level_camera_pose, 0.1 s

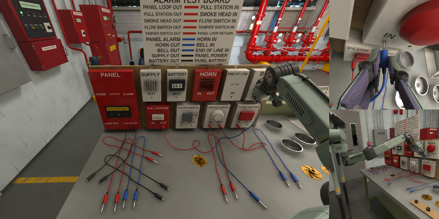R 466 309 601, 32 70 64, 91 -42 1, 13. Base. Camera 569, 0 53 85, 100 0 0
R616577400532570564591458501013 B500500500

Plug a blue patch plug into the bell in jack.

R616577401526558577591458502000
